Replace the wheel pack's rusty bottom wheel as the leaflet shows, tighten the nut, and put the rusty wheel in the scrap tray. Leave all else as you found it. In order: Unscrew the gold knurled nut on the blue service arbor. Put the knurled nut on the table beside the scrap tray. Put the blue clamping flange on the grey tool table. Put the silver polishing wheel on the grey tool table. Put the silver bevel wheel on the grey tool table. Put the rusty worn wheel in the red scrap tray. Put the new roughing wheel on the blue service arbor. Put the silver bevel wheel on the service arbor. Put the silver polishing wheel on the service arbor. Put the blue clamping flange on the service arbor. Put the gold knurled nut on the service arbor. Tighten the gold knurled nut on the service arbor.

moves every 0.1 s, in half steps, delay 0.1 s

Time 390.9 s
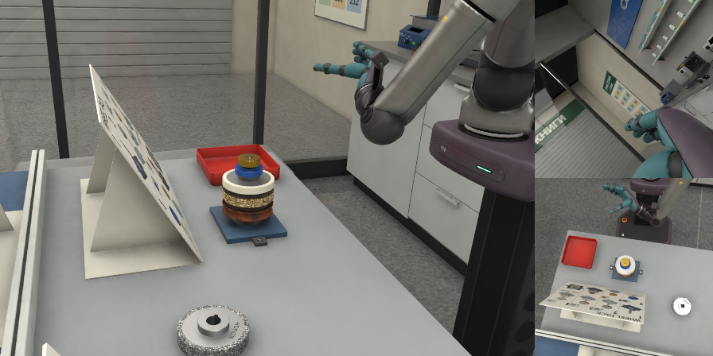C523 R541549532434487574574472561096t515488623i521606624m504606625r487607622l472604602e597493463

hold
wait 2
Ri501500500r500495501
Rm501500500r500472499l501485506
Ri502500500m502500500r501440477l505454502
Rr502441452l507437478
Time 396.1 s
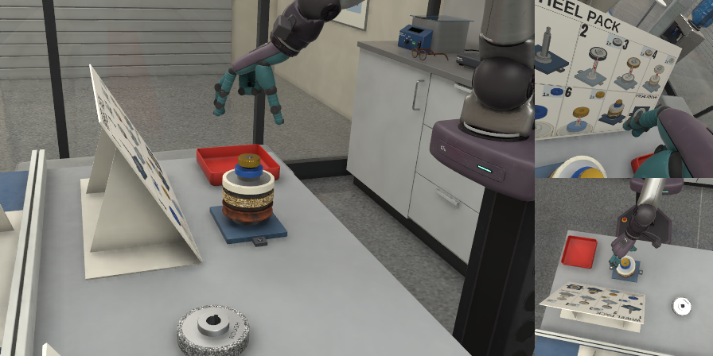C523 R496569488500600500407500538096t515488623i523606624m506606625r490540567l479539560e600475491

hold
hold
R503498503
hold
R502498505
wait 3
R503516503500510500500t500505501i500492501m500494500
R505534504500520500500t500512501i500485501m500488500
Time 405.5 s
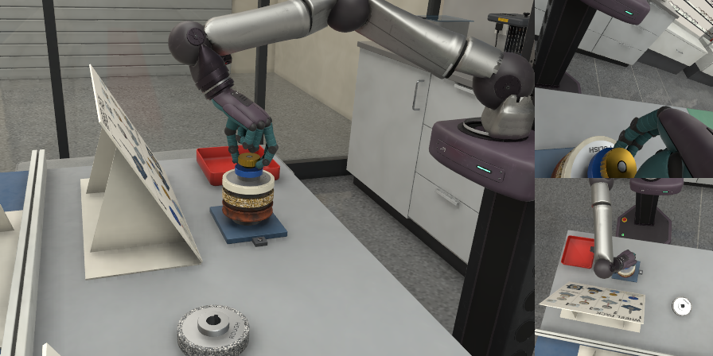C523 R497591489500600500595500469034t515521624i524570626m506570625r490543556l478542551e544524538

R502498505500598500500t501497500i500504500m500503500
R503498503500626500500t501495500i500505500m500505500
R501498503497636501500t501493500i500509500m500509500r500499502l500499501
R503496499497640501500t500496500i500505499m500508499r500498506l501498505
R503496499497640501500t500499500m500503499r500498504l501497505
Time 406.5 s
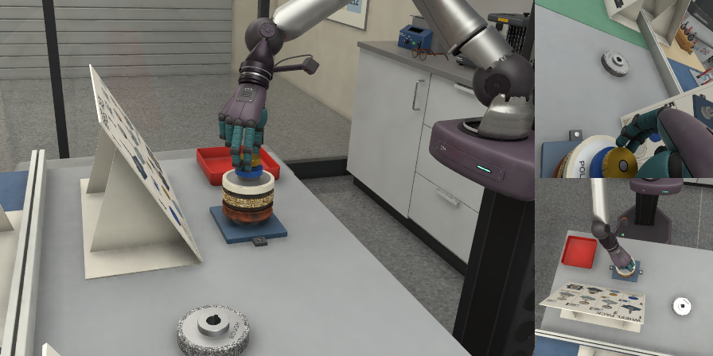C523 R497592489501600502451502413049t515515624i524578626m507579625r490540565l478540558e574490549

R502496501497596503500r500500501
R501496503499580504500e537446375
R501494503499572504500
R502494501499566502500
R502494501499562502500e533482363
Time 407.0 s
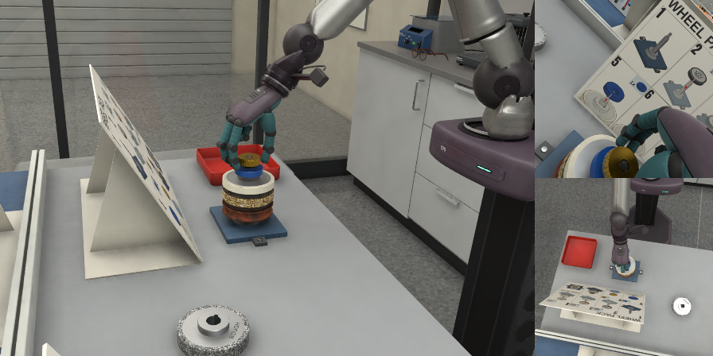C523 R497592489501600501408501462048t515515624i524578626m507578625r490540566l478539559e582478521

R502494501499560502500
R502496501499560502500
R502496501499562502500e531510373
R502496501499570502500
R501496503499580502500e528530376
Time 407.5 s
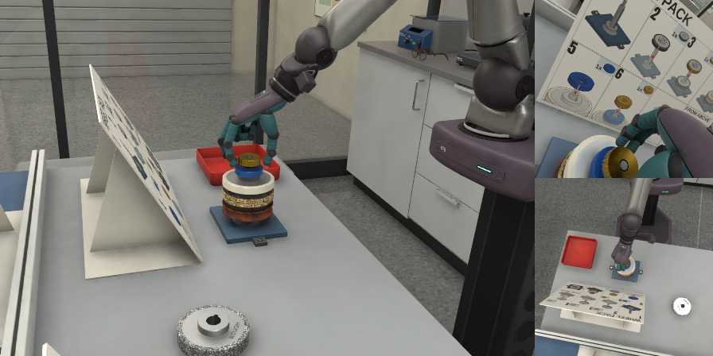C523 R497592489501600500400501505048t515515624i524578626m507578625r490540566l478539559e589479494

R499498502499590502500
R500496500499608502500e512554381
R500498500499622502500
R502498501499634502500
R501500503500636500500
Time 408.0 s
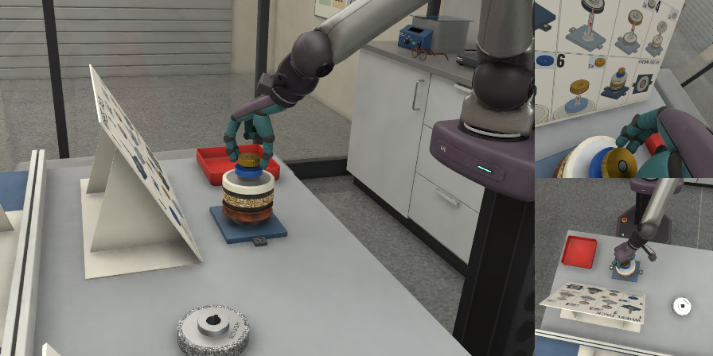C523 R497591489500600500430500571048t515515624i524578626m507578625r490540566l478539559e591490469

R501502503500638500500
R501502503498638499500
R501504503498638499500
R503502503498638499500
R503502503498638499500
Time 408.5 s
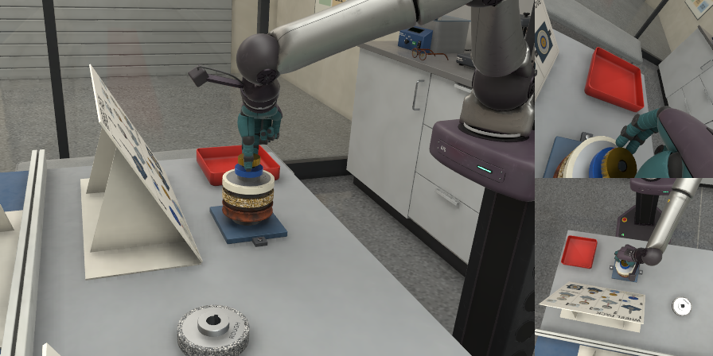C523 R497591489499600500514500599048t515515624i524578626m507578625r490540566l478539559e578505462

R503502503498628499500
R502502505497588497500
R502502505497546497500
hold
R501500503
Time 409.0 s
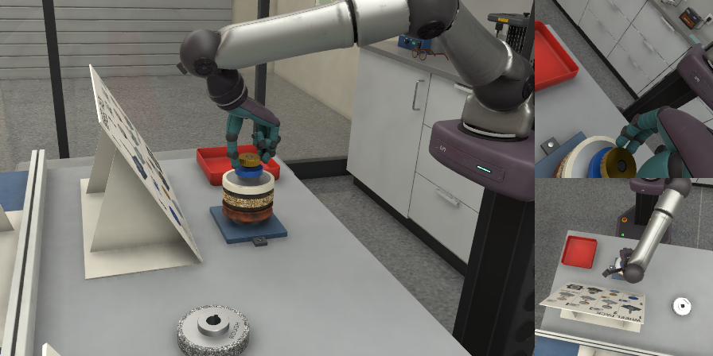C523 R497591489500600501580499560048t515515624i524578626m507578625r490540566l478539559e562517468

hold
hold
R501500503499498502500t500505500i500494500m500495500
hold
R501498503499496502500i500494500m500495500
R501498503500494500500t500504500i500494500m500495500
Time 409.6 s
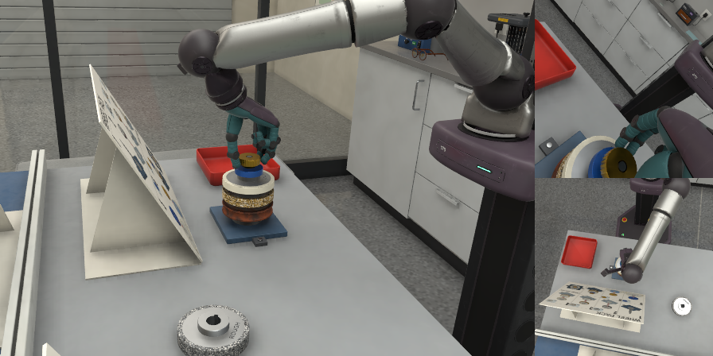C523 R497591489500600500580500560040t515519624i524573626m507574625r490540566l478539559e562517468

R501498503500492500500t500504500i500498499m500495500
R501500503500482500500t500501500i500498499m499500500
R501500503500446500500t500507499i499495499m500498499r500500499l501500499
R501500503500406500500t501513497i499491498m500495498r500500497l501500497
R502498501500378500500t501517496i499490498m500492497
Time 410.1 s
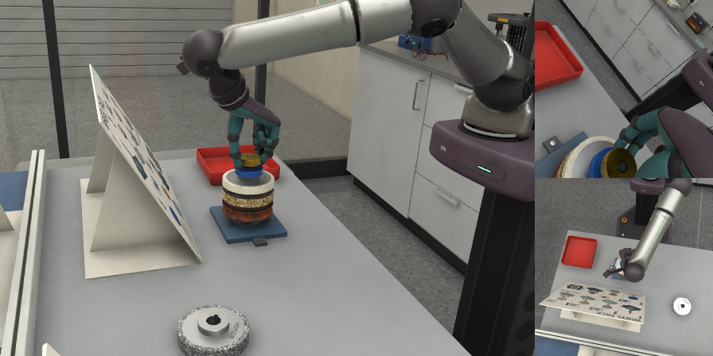C523 R497591489500600500572500569038t515520625i524572625m506572625r490540566l478539559e564516467

R503496499502366501500r500500497
R502496501502364501500t500517496i499490498m500492498r500500497l501501498
R502496501501362503500l501501498
R502496501501362503500r500500497l500501498
R502496501501362503500
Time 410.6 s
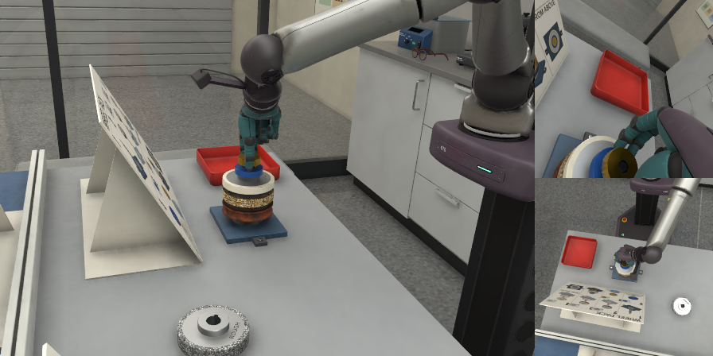C523 R497591489501600499476501597035t516521624i524571625m506571625r490540561l479540555e587497464

R502496501501364503500r500501497l500500498
R502496501501368503500
R504496501499384502500t499516496r500501498l500501498
R504496501499404502500
R504496501499418502500m500491497r499501498
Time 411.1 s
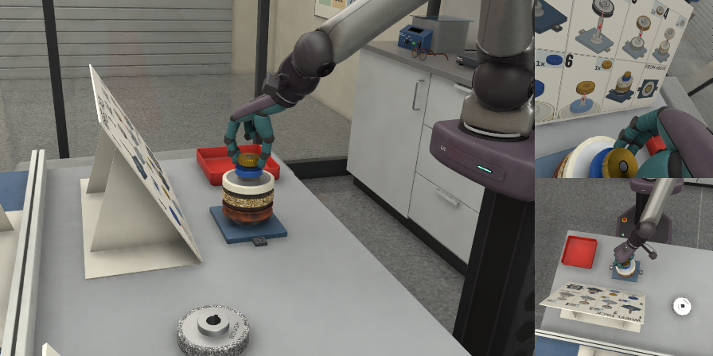C523 R497591489501600500407501536035t515521624i524571625m506572625r490541558l479541552e590481485

R503496503499426502500
R503496503499434502500e472482628
R503496503500440500500t501516497r500502499l500501499
R501498503500442500500e473502626
R501496503500442500500
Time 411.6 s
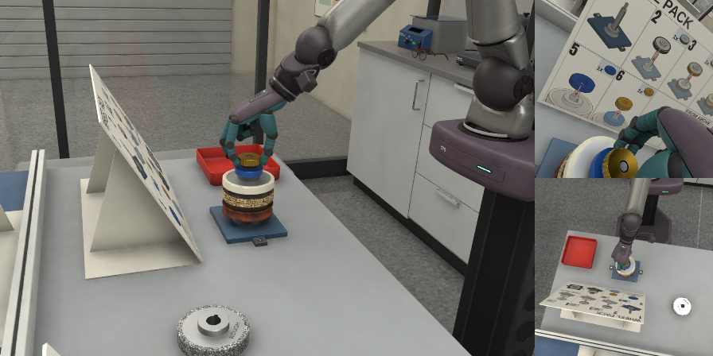C523 R497591489500600501401501485035t515522624i524571625m506572625r490543556l478542551e585477511

R503498503498440499500e469520638
R503498503498434499500e469532644
R503498503498426499500
R503498503498420499500e464564646
R501496503498402499500
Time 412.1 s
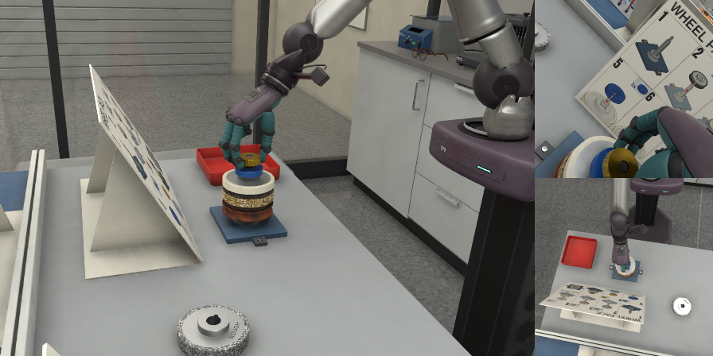C523 R497591489500600502420501441035t515521624i524571625m506572625r490543556l478542551e578484540

R501496503498384499500e441610634
R501496503496370499500
R501496503496366499500
R501496503498364499500
R501498503498364499500
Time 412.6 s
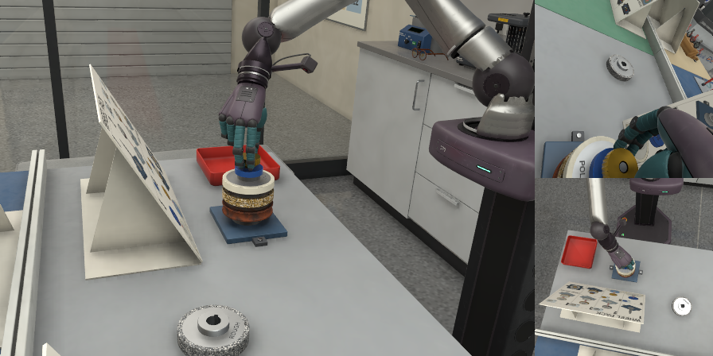C523 R497591489500600501495501400035t515521624i524571625m506572625r490543556l478542551e562509560

R504498501500364500500
R504498501500364500500
R502498501500364500500
R502498501501372498500
R503498499503410499500
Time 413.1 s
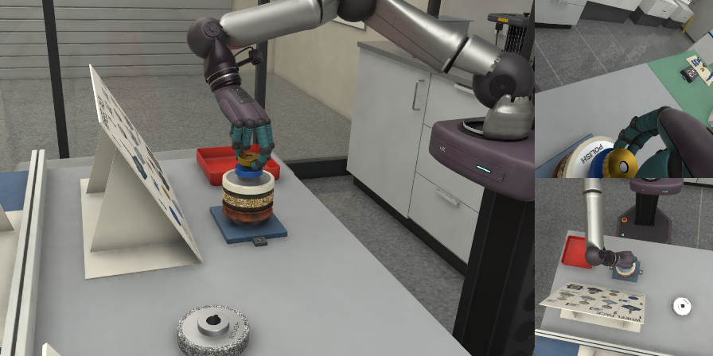C523 R497591489499600499582500443035t515521624i524571625m506572625r490543556l478542551e546524544

R503498499503452499500
hold
hold
R504498501
R504498501500502500500t501513497i498493498m500494498
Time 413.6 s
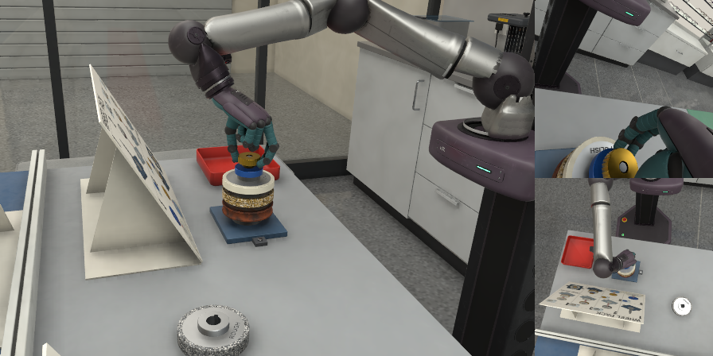C523 R497591489500600500596500470035t515521624i524570625m506571625r490543556l478542551e544526538

R504498501500506500500t500504499i499498499m500498499
R502498501500518500500t500499500i500501500m500501500
R502498501500554500500t500497500i501504500m500503500
R502498501500594500500t501496500i501505500m500505500
R502498501500624500500t501495500i500507500m500506500r500498504l501498503e557458595
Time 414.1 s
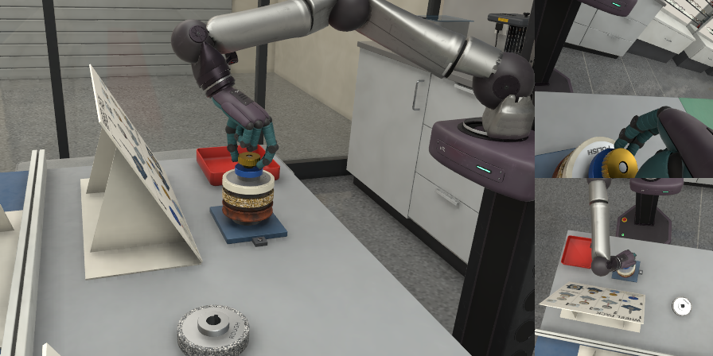C523 R497591489500600500585500447042t514517624i525574625m506574625r490543556l478542551e546523544

R501496503500636500500t501497500i499505500m500504500l501497504
R502496501497638501500t500499500i499502500r500498507l500499504
R502496501497638501500r500500504l500499502
R502498501497636501500r500500504l500500502
R502498501497636501500r500500502
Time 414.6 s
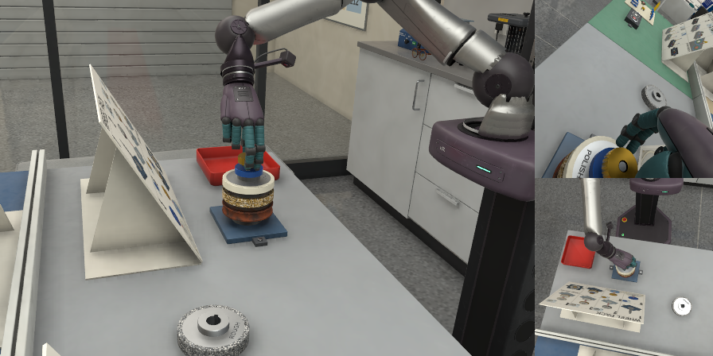C523 R497591489500600501510501401049t515515624i524578625m506578625r490541562l478540555e559512558

R502500501499636502500r500500502l500500502
R504500499499634502500r500500502
R504498501499616502500l500500502
R502496501499594504500r500499501
R501496503499578502500r500499501e537440369
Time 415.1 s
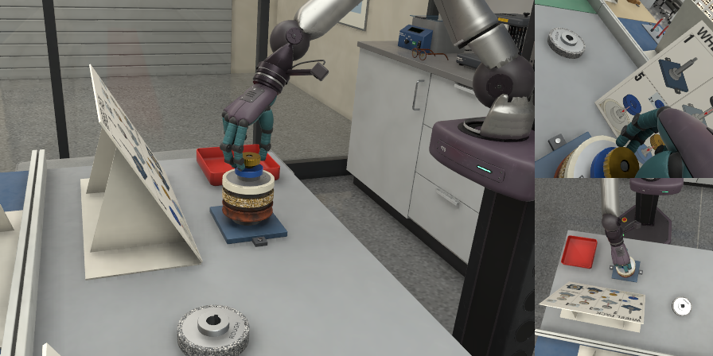C523 R497591489501600500425501434049t515515624i524578625m506578625r490541565l478540558e576487545

R502496501501570503500l501500501
R502496501501566503500e533466363
R501494498501562503500
R500494500499558502500l500499501
R500496500500556500500e530498372
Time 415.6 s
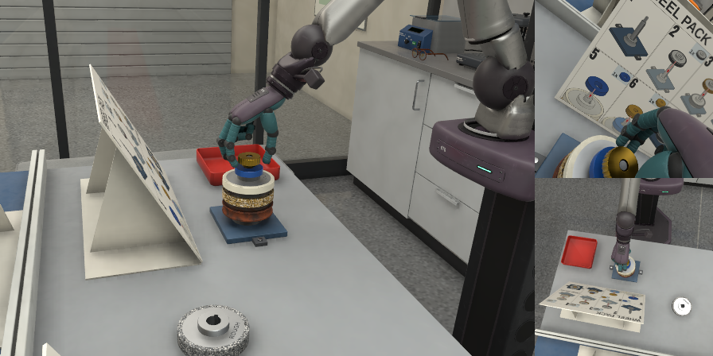C523 R497591489501600500401501483049t515515624i524578625m506578625r490540566l479539559e585477512

R502496501500560500500e530508377
R502496501502568501500e528516376
R500496500502578501500
R500496500502586501500
R500498500502604501500e512550381
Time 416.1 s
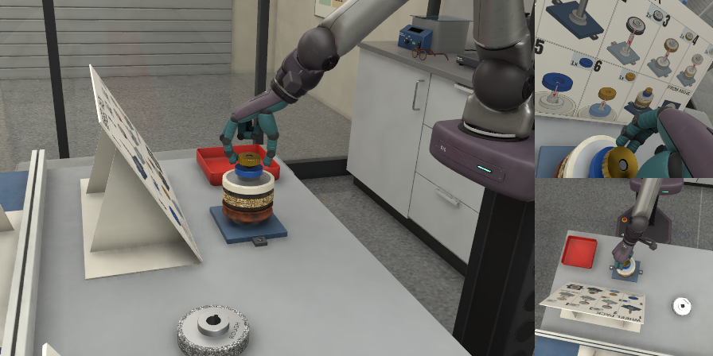C523 R497591489501600499406501534049t515515624i524578625m506578625r490540566l478539560e590481486

R500498500502620501500
R499498502502632501500e472570409
R500498500503636499500
R502500501501636498500
R504502501501636498500
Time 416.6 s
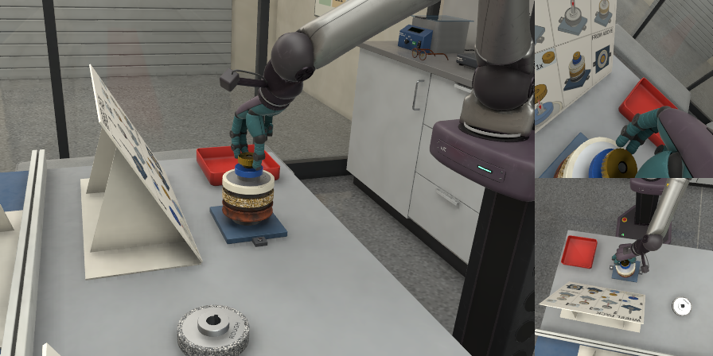C523 R497591489499600500473500596049t515515624i524578625m506578625r490540566l478539560e585495467

R504502501499636497500
R503502503499636497500
R501500503499636497500
R503500503499626497500
R503500503499586497500
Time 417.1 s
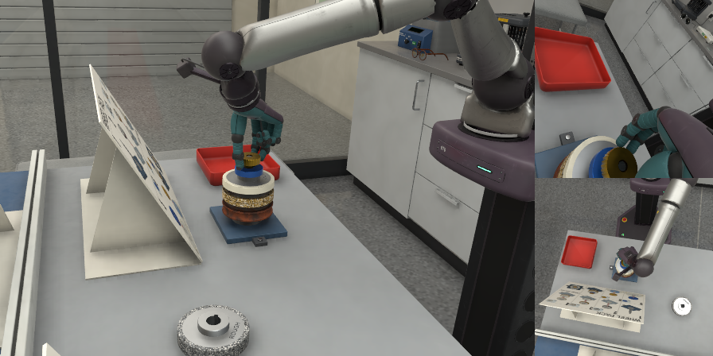C523 R497591489499600501567500575049t515515624i524578625m506578625r490540566l478539560e566512468

hold
hold
hold
hold
Rt500505500i500495500m500495500
hold
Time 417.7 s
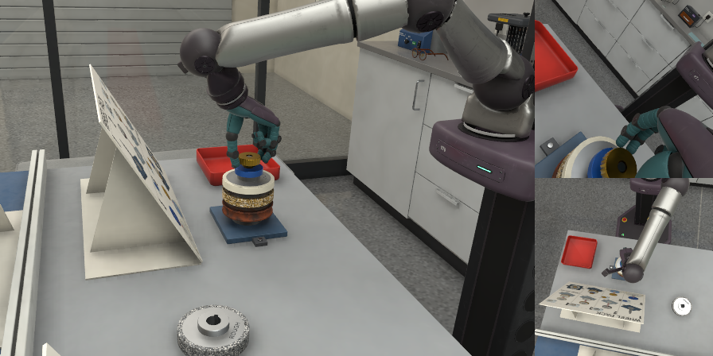C523 R497591489500600501579500561048t515515624i524578625m506578625r490540566l478539560e562515470

R502498501498498499500t500505500
R502498501498494499500t500504500i500496500m500495500
R501498503500490500500t500499500i500496500
R501498503500482500500i500501500m500495500
R501498503500446500500t500506499i500498499m500499499r500500499l501500499
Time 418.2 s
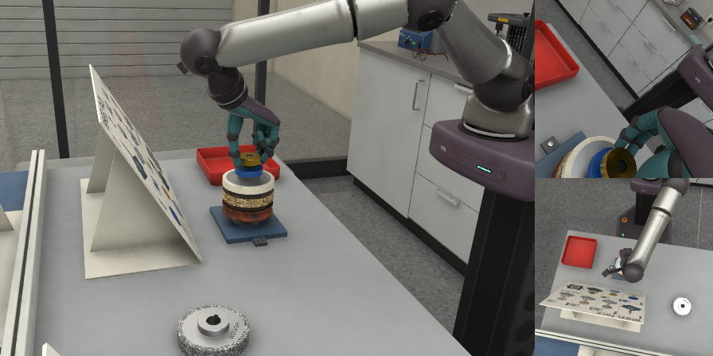C523 R497591489500600500577500564039t515518624i524572625m506572625r490540566l478539560e563514470

R499498502500408500500t501513498i499495499m500496498r500500497l501500497
R500498500501378503500
R502496501501368503500t500512498i499494499m500493498r500500497l501500497
R502496501501364503500t500513498i499493499r500500497l501501497
R501496503502362501500t500515497i499492499m500492498r500500497
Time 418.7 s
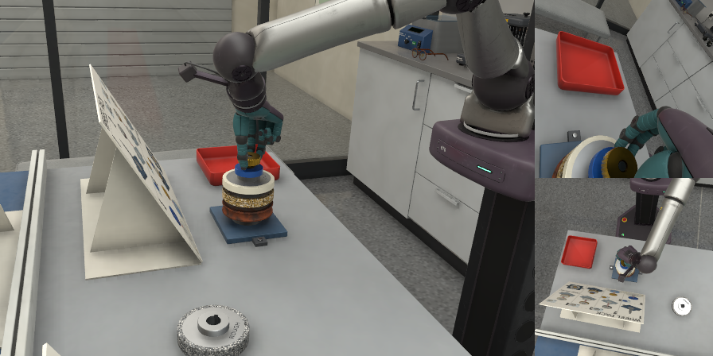C523 R497591489500600499525501597036t516521624i524572625m506572625r490540563l479539557e575505465

R502496501502362501500r500500497l500500498
R502496501502364501500r500500497l500500498e560418564
R502496501501364503500l500500498
R502498501499368502500
R502498501499384502500r500501498l500501498
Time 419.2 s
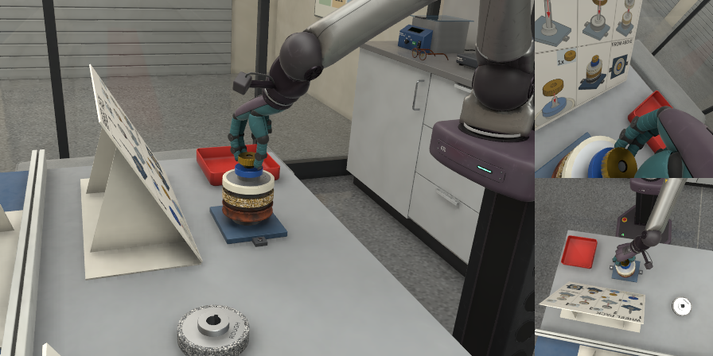C523 R497591489501600500424500565035t516521624i523572625m506571625r490540559l479540553e591484479

R502498501499404502500
R502498501499418502500
R502498501499426502500t500515497r499501499l500501499e476476619
R502498501499432502500
R502498501499438502500e472494624
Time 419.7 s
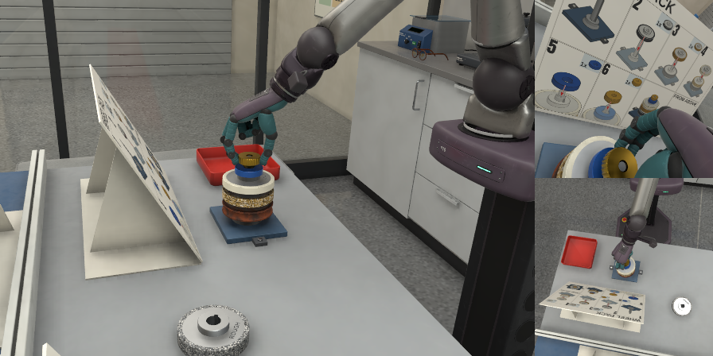C523 R497591489501600501400501501035t515521624i523572625m506571625r490541557l478541551e587477503

R501498503500442500500r500502499l500501500
R502498501498442499500e472514630
R502498501498436499500
R502498501498430499500e469540644
R502498501500424500500
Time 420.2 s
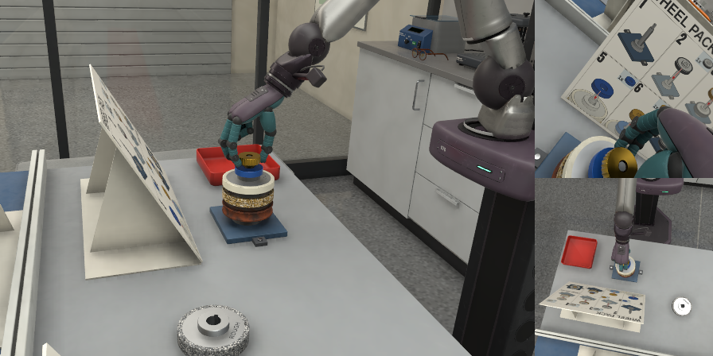C523 R497591489501600501410501457035t515522624i523572625m506572625r490543556l478542551e580481532

R502498501500414500500
R504498501498396499500
R504498501498378499500
R502498501497368501500
R502498501497364501500
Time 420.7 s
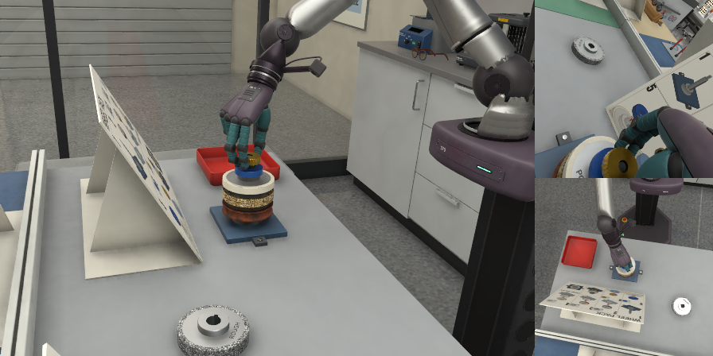C523 R497591489501600501453501412035t515522624i523572625m506572625r490543556l478542551e572496556

R504498501498364499500
R504498499500364500500
R504498499500364500500
R504498499502364501500
R504498499503364499500
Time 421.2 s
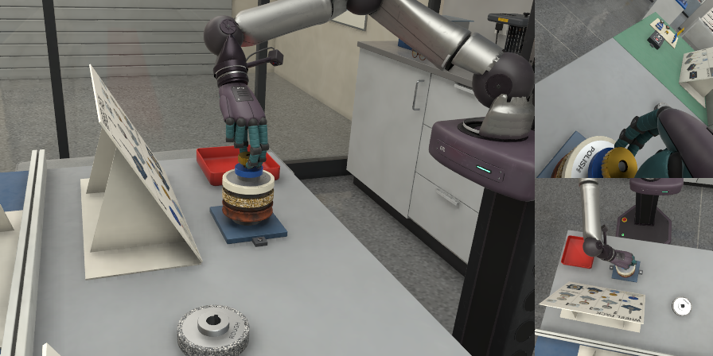C523 R497591489499600499550500413035t515522624i523572626m506572625r490543556l478542551e553520556

R504498499503382499500
R504498499503424499500
R506498502503464499500
hold
hold
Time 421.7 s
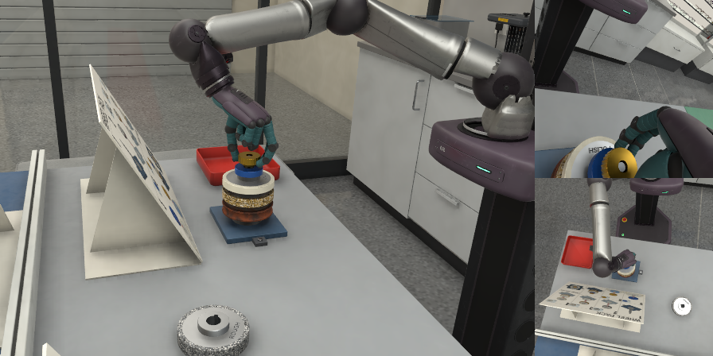C523 R497591489500600499595500469035t515521624i523572625m506571625r490543556l478542551e544527540

R504498501
R502498501500500500500
hold
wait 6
R504498501500506500500t501512497i500494498m500494498
R504498501500518500500t501505499i500498499m500498499
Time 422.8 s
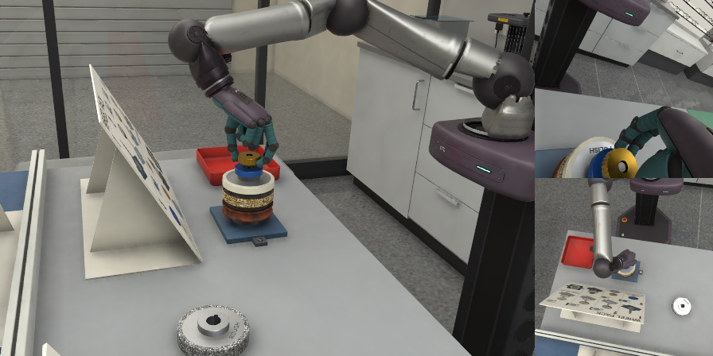C523 R497591489500600500596500470035t514521624i523572625m506571625r490543556l478542551e543527539

R504498501500556500500t500499500i500501500m500501500
R504498501500594500500t500497500i499503500m500503500
R503498503500624500500t501496500i499505500m500505500
R501498503498634499500t501495500i500506500m500506500r500499502l500499501
R502496501498636499500t501497500m500504500r500498506l501498505e584432586
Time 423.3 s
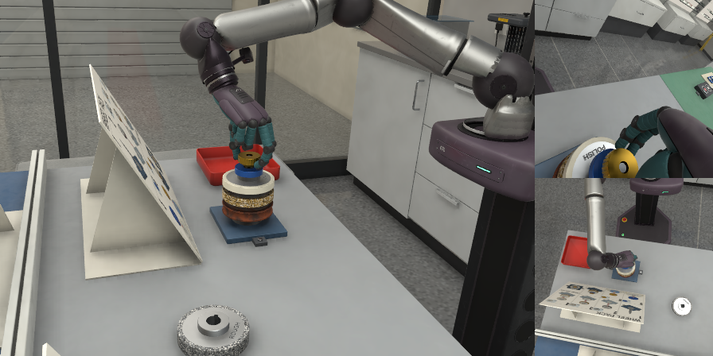C523 R497591489500600501565501424044t514517624i523575625m506576625r490543556l478542551e552519553

R502496501497636501500r500499505l500498504
R503498499497636501500r500499503l501498506
R502498501499636502500r500498503
R503498499499636502500i500499500r500498504l501499504
R503498499499634502500r500499503
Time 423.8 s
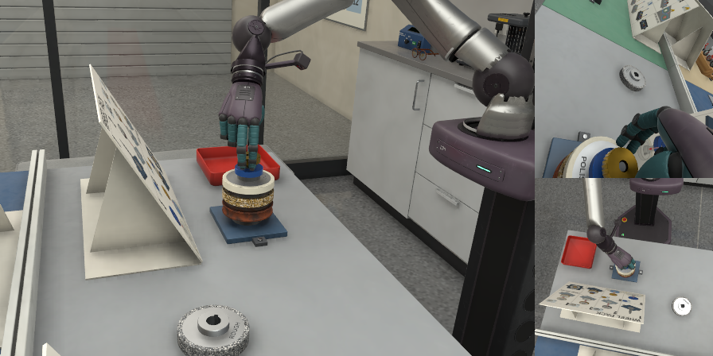C523 R497591489501600501481501402049t515515624i524579625m506579625r490540562l479539557e567504560

R503498499499616502500r500500502
R502496501499596504500r500501501
R501496503499580504500r500501501
R501496503501572503500e538452356
R502494501501566503500
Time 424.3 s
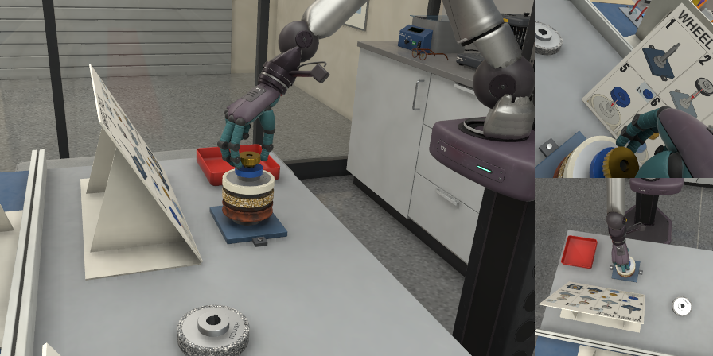C523 R497591489501600500412501452049t515515624i524578625m506579625r490540565l479539560e581480529

R501494498501562503500e531478362
R501494498499558502500
R500496500500558500500
R502496501500562500500e530508371
R500496500502572501500e529518374
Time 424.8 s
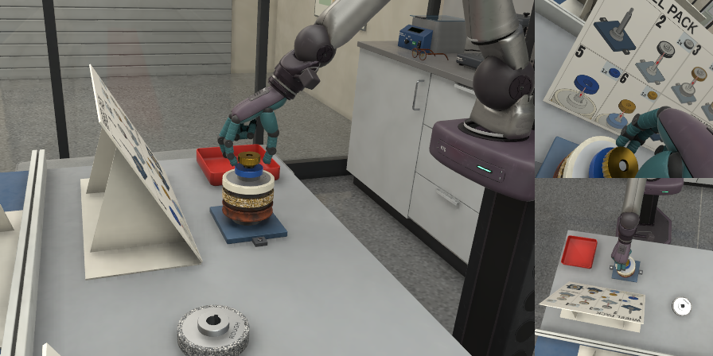C523 R497591489501600499400501496049t515515624i524578625m506579625r490540566l479539560e587477502

R500496500502580501500
R500496500502592501500
R500496500502608501500
R500498500502622501500
R500498500503632499500e466574407
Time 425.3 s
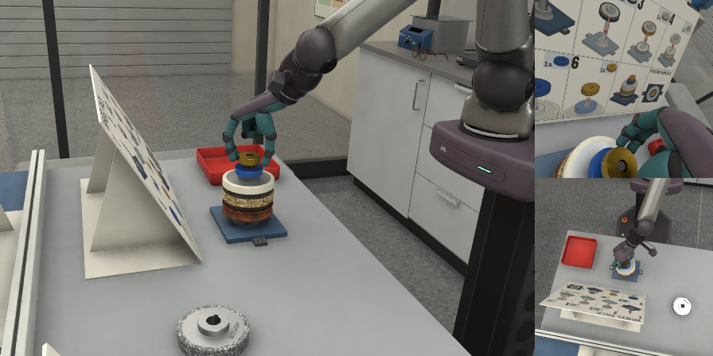C523 R497591489501600499414501552049t515515624i524578625m506579625r490540566l479539560e591483482

R502500501503634499500
R502500501501636498500
R504500501501636498500
R502500501499636497500
R502502501499634497500
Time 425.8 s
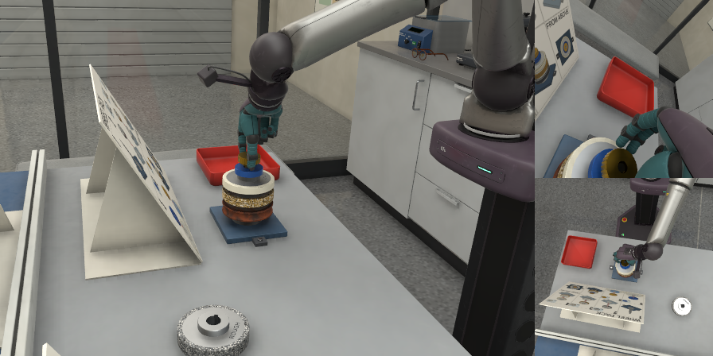C523 R497590489499600500497500600049t515515624i524578625m506579625r490540566l479539560e581499466

R502502501499634497500
R504500501499614497500
R503498503497572497500
R503498503497532497500
hold
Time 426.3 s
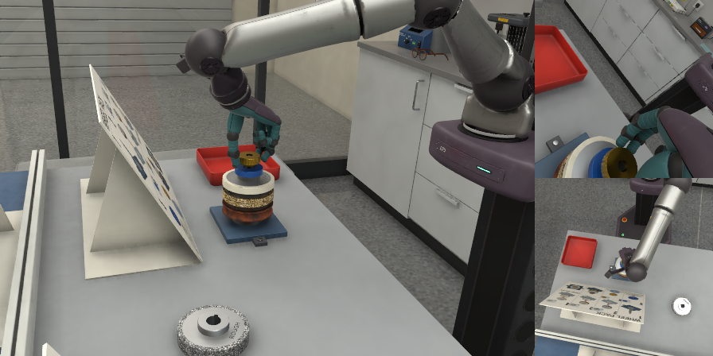C523 R497590489499600501575500566049t515515624i524578625m506579625r490540566l479539560e563514470

hold
hold
Rt500505500i500495500m500495500
R501500503500498500500
R501500503500496500500t500505500i500495500m500495500
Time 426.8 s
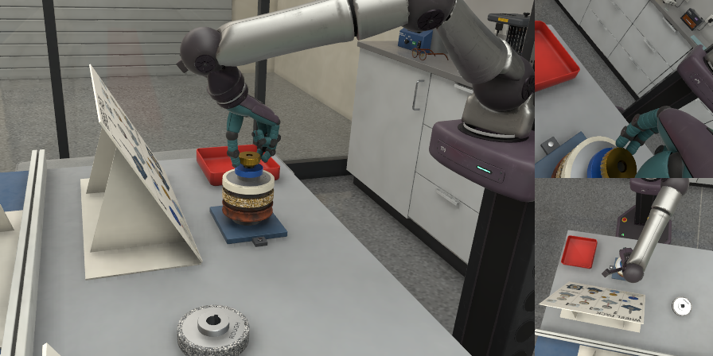C523 R497590489500600500578500563042t515518624i524574625m506575625r490540566l479539560e562514471

R501500503500494500500t500504500i500495500m500495500
R501500503500492500500t500504500m500495500
R502498501500482500500t500499500i500501500m500498500
R502498501500446500500t501506499i500498499m500498499
R502498501499408502500t501513498i499494499m500495498r500500497l500500498
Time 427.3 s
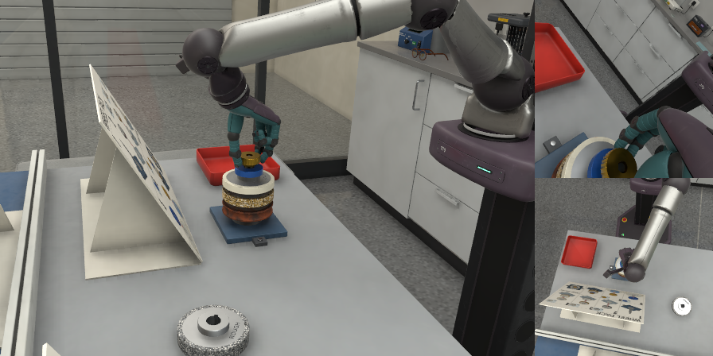C523 R497591489500600500569500572038t515519624i524573625m506572626r490540566l479539560e564513469

R502498501499378502500t501518496i499491498m500493497l501500497
R502496501502368501500r500500497
R502496501502364501500t500517496i499490498m500491497r500500497l501501497
R502496501502364501500r500500497
R501496503501364503500m500491498r500500497l500500498e575412546
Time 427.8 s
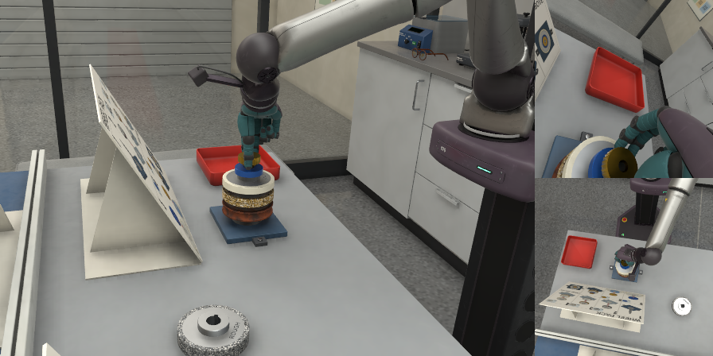C523 R497591489501600500482501598035t516521624i524572625m506571625r490540561l479539555e583497467

R502496501501364503500t499516496r500500497l500500498
R502496501501364503500
R502496501499368502500t499517496r500501498l500501498
R502496501499384502500
R504496501499404502500
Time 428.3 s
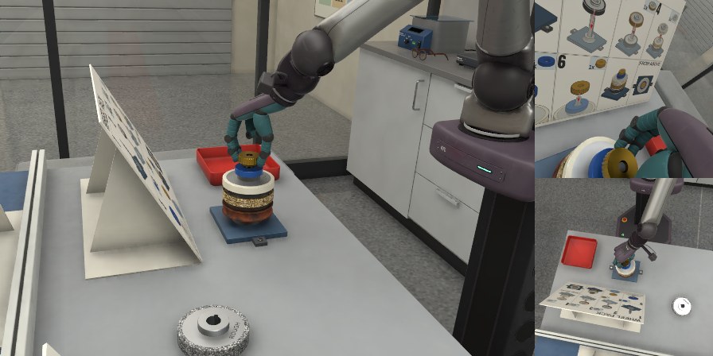C523 R497591489501600500408501540035t515521624i524571625m506571625r491541558l479540553e590481485

R504496501499420502500r499501499l500501499
R504496501499428502500e476478617
R503496503499434502500
R503498503499438502500r500501499l500501499e474496625
R501498503500442500500
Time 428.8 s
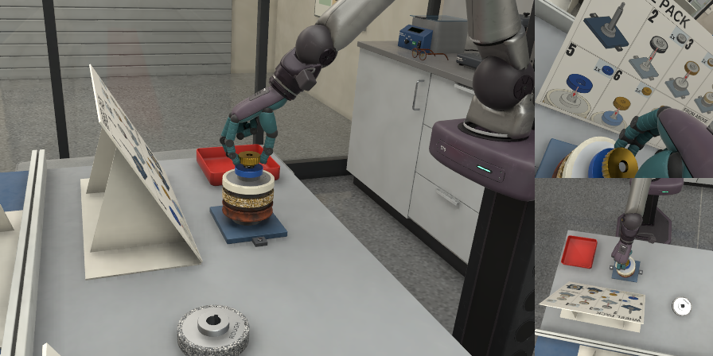C523 R497591489500600501401500487035t515522624i524572625m506571625r490542557l478541552e586477509

R501498503500442500500e472516630
R501498503498438499500e468526640
R503498503498430499500
R503498503498422499500e464556651
R501498503498412499500
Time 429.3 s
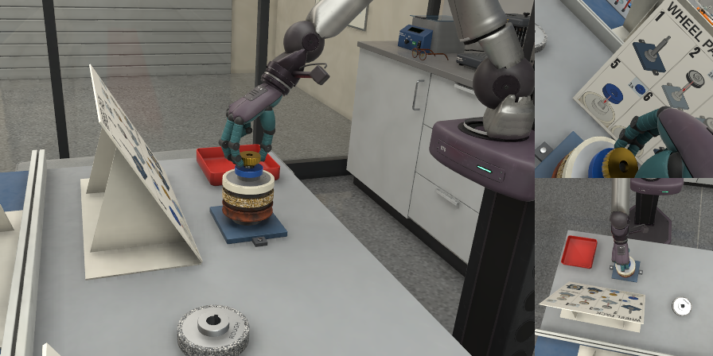C523 R497591489500600501415501447035t515522624i524571625m506571625r490542556l478542551e580480531

R502498501498394499500
R501496503498378499500
R501496503496368499500
R501496503498366499500
R501498503498366499500
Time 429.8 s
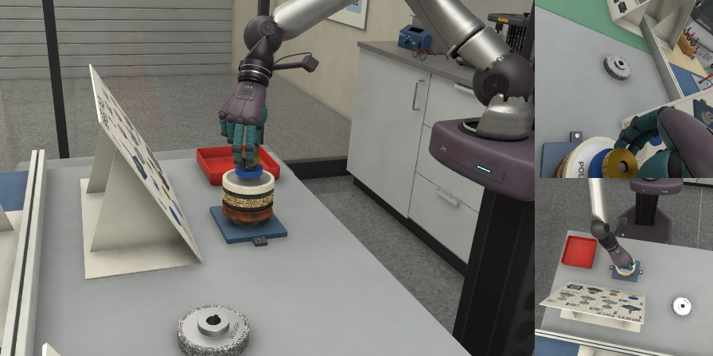C523 R497590489500600500493500400035t514521624i524571625m506571625r490542556l478542551e565507561

R502498501500366500500
R504498501500366500500
R504498501501366498500
R504498501503366499500
R503498499503382499500
